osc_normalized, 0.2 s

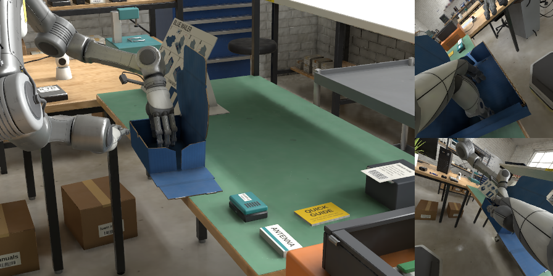R 262 -138 858, 1 43 -90, 55 75 36, 40, tips 30 105 101, 29 155 104, 5 166 110, -19 156 106. L 478 65 820, -1 0 -100, 3 100 0, 81, tips 11 -3 134, 25 -99 136, 7 -100 135, -11 -100 132. Base. Camera -53 -1641 1477, 35 87 -35, 93 -38 -2

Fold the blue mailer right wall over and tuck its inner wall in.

[-0.005, -0.177, -0.039, -0.143, -0.010, -0.164, 0.23, 0.000, 0.000, 0.000, 0.000, 0.000, 0.000, 0.000, 0.000, 0.000, 0.000, 0.000, 0.000, 0.000, 0.000, 0.000, 0.000, 0.000, 0.000, -0.55, 0.000, 0.000, 0.000, 0.000, 0.000, 0.000, 0.000, 0.000, 0.000, 0.000, 0.000, 0.000, 0.000, 0.000, 0.000]
